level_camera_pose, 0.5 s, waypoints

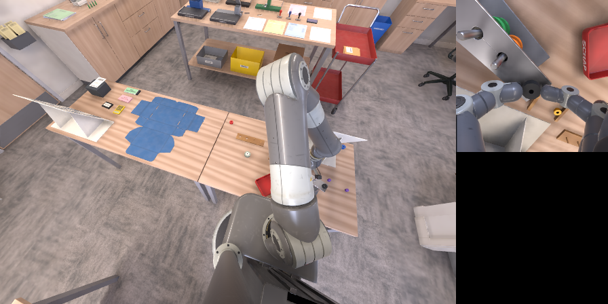R 396 807 324, -1 100 0, -99 -1 -12, 23, tips 0 -25 157, 30 112 167, 0 21 158, -30 109 170. Base. Camera 1722, 0 88 48, 100 0 0
R599702331499600500401499488023t500500500i500500500m500500500r500500500 B500500500

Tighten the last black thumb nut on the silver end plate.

R599702331499600500462499408023r500505496
